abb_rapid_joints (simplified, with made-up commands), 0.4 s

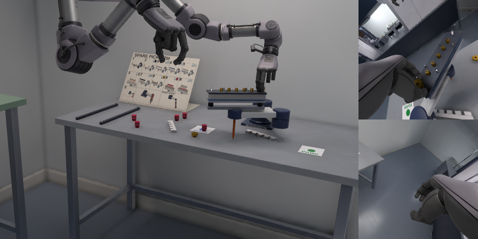R joints 13 16 128 15 -102 11, 480 -320 408, 1 0 -100, 100 -1 1, 32, tips 15 23 124, 23 71 125, 5 71 125, -11 40 66, -27 37 59. L joints 39 16 56 50 -96 -89, 570 317 229, 0 0 -100, -11 99 0, 24, tips 20 -28 124, 22 -67 125, 5 -67 125, -12 -43 56, -28 -40 51. Torso joints 634. Base. Camera 1003 -1310 564, -42 86 -28, 89 45 3
T_ROB_R: MoveAbsJ [13.3,16.4,127.5,15.3,-102.3,10.6], v10, fine, tool0;
T_ROB_R: g_MoveTo 32.4;
T_ROB_R: Set_thumb [14.9,23.3,123.9];
T_ROB_R: Set_index [22.6,70.9,124.8];
T_ROB_R: Set_middle [5.0,70.6,125.0];
T_ROB_R: Set_ring [-11.3,39.9,65.8];
T_ROB_R: Set_little [-27.0,37.3,59.2];
T_ROB_L: MoveAbsJ [38.9,16.1,56.2,49.9,-96.5,-88.7], v10, fine, tool0;
T_ROB_L: g_MoveTo 24.4;
T_ROB_L: Set_thumb [19.7,-27.7,124.1];
T_ROB_L: Set_index [22.2,-66.9,125.3];
T_ROB_L: Set_middle [5.0,-67.4,125.1];
T_ROB_L: Set_ring [-11.8,-42.9,55.6];
T_ROB_L: Set_little [-27.7,-40.1,50.7];
Set_torso [633.7];
Set_base [0.0,0.0,0.0];

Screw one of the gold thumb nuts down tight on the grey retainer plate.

T_ROB_R: g_MoveTo 32.5;
T_ROB_R: Set_thumb [14.9,22.8,123.9];
T_ROB_R: Set_index [22.8,70.1,124.8];
T_ROB_R: Set_middle [5.0,70.8,125.0];
T_ROB_R: Set_ring [-11.5,40.5,65.2];
T_ROB_R: Set_little [-27.1,37.5,59.1];
T_ROB_L: g_MoveTo 33.0;
T_ROB_L: Set_thumb [15.4,-23.1,124.1];
T_ROB_L: Set_index [22.1,-70.4,125.3];
T_ROB_L: Set_middle [5.0,-70.6,125.2];
T_ROB_L: Set_ring [-11.6,-40.9,64.6];
T_ROB_L: Set_little [-27.5,-38.2,57.8];
Set_base [-0.1,0.0,0.0];
